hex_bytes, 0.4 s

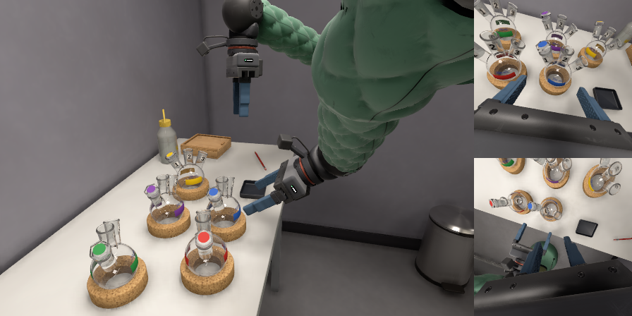R 4 170 654, -4 99 -16, -25 14 96, 43. L 33 343 560, -79 57 23, 28 0 96, 100. Camera 463, -1 41 91, 100 3 0

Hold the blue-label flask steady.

8358108C87FC7F77DD9CC7C288C8AF7EB7F8821174
